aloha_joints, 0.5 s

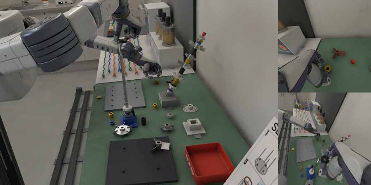R joints 106 36 -87 104 107 -58 25, 486 7 345, -23 19 -96, 64 77 0, 14, tips 17 26 106, 17 67 108, 7 44 67, -10 42 59, -21 41 54. L joints 46 63 -63 86 48 -35 74, 636 390 28, 22 -39 -89, -87 -49 0, 18, tips 16 -24 106, 17 -70 107, 6 -44 74, -10 -40 66, -21 -39 60. Torso joints 653. Camera 491 -976 612, 3 90 -43, 99 -8 -9
[0.807, 1.094, -1.107, 1.500, 0.836, -0.616, 1.298, 0.18, 0.016, -0.024, 0.106, 0.017, -0.070, 0.107, 0.006, -0.044, 0.074, -0.010, -0.040, 0.066, -0.021, -0.039, 0.060, 1.853, 0.626, -1.523, 1.812, 1.876, -1.018, 0.428, 0.15, 0.017, 0.026, 0.106, 0.017, 0.067, 0.108, 0.007, 0.044, 0.067, -0.010, 0.042, 0.059, -0.021, 0.041, 0.054, 0.653]

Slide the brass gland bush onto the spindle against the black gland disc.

[0.776, 1.037, -1.106, 1.447, 0.778, -0.588, 1.324, 0.17, 0.017, -0.026, 0.106, 0.017, -0.068, 0.107, 0.006, -0.044, 0.075, -0.010, -0.040, 0.066, -0.021, -0.039, 0.060, 1.840, 0.614, -1.535, 1.858, 1.838, -0.983, 0.490, 0.12, 0.017, 0.028, 0.106, 0.018, 0.064, 0.107, 0.007, 0.044, 0.067, -0.010, 0.043, 0.059, -0.021, 0.040, 0.054, 0.653]
